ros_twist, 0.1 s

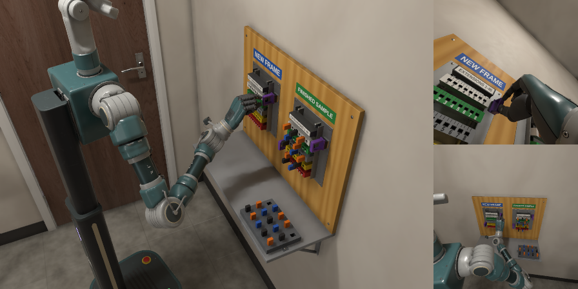R 540 -257 1231, 97 -23 0, 0 0 100, 3, tips 15 34 124, 16 60 125, 6 44 74, -10 40 66, -21 39 60. Base. Camera -281 -1131 1974, 46 64 -62, 80 -60 -3

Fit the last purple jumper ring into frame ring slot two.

twist: {linear: {x: 0.025, y: -0.007, z: 0.001}, angular: {x: 0.00, y: 0.00, z: 0.00}}
gripper: {position: 0.005}
thumb: {thumb_x: 0.000, thumb_y: 0.000, thumb_z: 0.000}
index: {index_x: 0.000, index_y: 0.000, index_z: 0.000}
middle: {middle_x: 0.000, middle_y: 0.000, middle_z: 0.000}
ring: {ring_x: 0.000, ring_y: 0.000, ring_z: 0.000}
little: {little_x: 0.000, little_y: 0.000, little_z: 0.000}
cmd_vel: {linear: {x: 0.000, y: 0.000}, angular: {z: 0.00}}
